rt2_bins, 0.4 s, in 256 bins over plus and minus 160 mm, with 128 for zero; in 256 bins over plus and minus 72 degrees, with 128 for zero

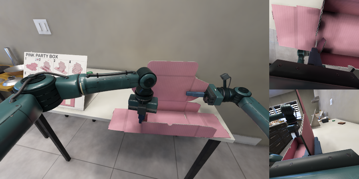R 545 -265 915, 20 98 -6, 98 -20 2, 5. L 448 -34 835, -1 4 -100, -18 -98 -3, 0. Base. Camera 118 -1 1212, 84 -1 -54, -1 -100 0

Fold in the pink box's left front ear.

0 128 128 128 128 128 128 255 122 123 127 128 128 128 254 128 128 128
